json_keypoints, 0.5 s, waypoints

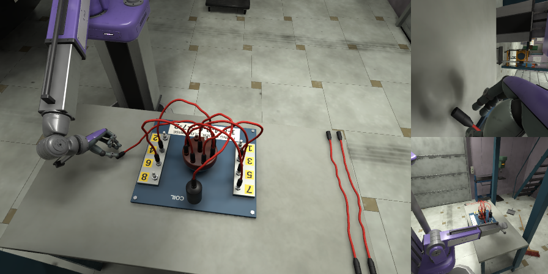R 600 242 38, -5 69 -72, -96 -22 -15, 27, tips 15 26 122, 24 68 123, 6 68 123, -9 32 79, -18 32 70. Base. Camera 1041 622 823, -57 -5 -82, -12 99 2
{"arm": {"points": [605.6, 159.0, 124.3, 622.7, 247.2, 41.3, 577.2, 236.7, 34.2], "thumb": [14.8, 26.2, 122.2], "index": [23.9, 68.4, 122.9], "middle": [6.1, 68.5, 122.8], "ring": [-8.6, 31.7, 78.6], "little": [-17.8, 32.1, 70.0]}, "base": [0.0, 0.0, 0.000]}

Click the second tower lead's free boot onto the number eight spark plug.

{"arm": {"points": [606.3, 171.1, 106.2, 623.3, 259.4, 23.3, 577.6, 248.8, 16.2], "thumb": [14.7, 26.7, 122.5], "index": [23.8, 68.0, 123.1], "middle": [6.7, 68.5, 123.4], "ring": [-9.0, 30.9, 78.0], "little": [-17.7, 32.3, 70.6]}, "base": [0.8, 0.2, 0.000]}
